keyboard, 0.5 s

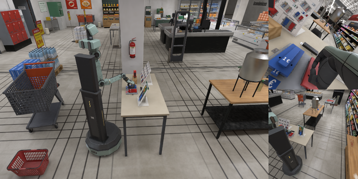R -46 1210 2025, 1 100 0, 100 -1 2, 0, tips 22 42 129, 25 63 131, 8 53 81, -13 49 72. Base. Camera 2133, 0 52 85, 100 0 0

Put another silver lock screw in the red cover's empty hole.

> a13 f11 s5
